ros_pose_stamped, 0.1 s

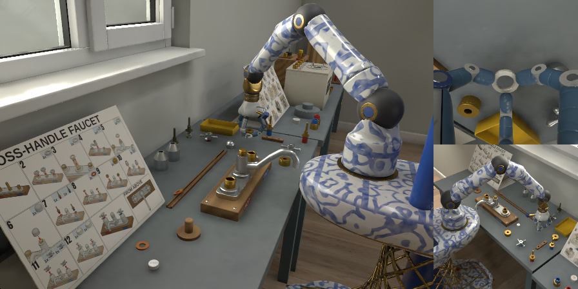R 495 -304 36, 1 -1 -100, 90 43 1, 30, tips 0 -24 133, 20 11 132, -19 11 132. Base. Camera 127 1008 556, 33 -86 -38, -93 -37 5
pose: {position: {x: 0.4945, y: -0.3040, z: 0.0356}, orientation: {x: 0.532, y: 0.847, z: -0.001, w: 0.007}}
gripper: {position: 0.0296}
thumb: {thumb_x: 0.0000, thumb_y: -0.0238, thumb_z: 0.1325}
index: {index_x: 0.0199, index_y: 0.0111, index_z: 0.1323}
middle: {middle_x: -0.0186, middle_y: 0.0113, middle_z: 0.1322}
base: {forward: 0.0000, left: 0.0000, turn_left: 0.000}

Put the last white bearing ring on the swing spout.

pose: {position: {x: 0.4847, y: -0.2571, z: 0.0614}, orientation: {x: 0.495, y: 0.869, z: -0.001, w: 0.007}}
gripper: {position: 0.0146}
thumb: {thumb_x: 0.0000, thumb_y: -0.0178, thumb_z: 0.1295}
index: {index_x: 0.0119, index_y: 0.0061, index_z: 0.1283}
middle: {middle_x: -0.0116, middle_y: 0.0063, middle_z: 0.1283}
base: {forward: 0.0001, left: 0.0001, turn_left: 0.000}
